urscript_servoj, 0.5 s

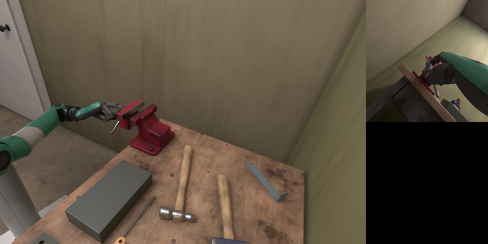R joints -127 -7 92 -96 -97 76, 94 422 913, 83 27 -48, 32 47 82, 0, tips 45 96 117, 29 136 149, 7 50 80. Camera 761 -14 1454, -48 68 -55, 78 62 8
servoj([-2.2133, -0.1202, 1.6141, -1.6739, -1.6988, 1.3261])
rq_move(255)
set_thumb([0.045, 0.096, 0.117])
set_index([0.029, 0.136, 0.149])
set_middle([0.007, 0.050, 0.080])

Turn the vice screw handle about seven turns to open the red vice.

servoj([-2.2705, -0.1493, 1.4350, -1.6202, -1.7537, 1.5227])
set_index([0.044, 0.145, 0.145])
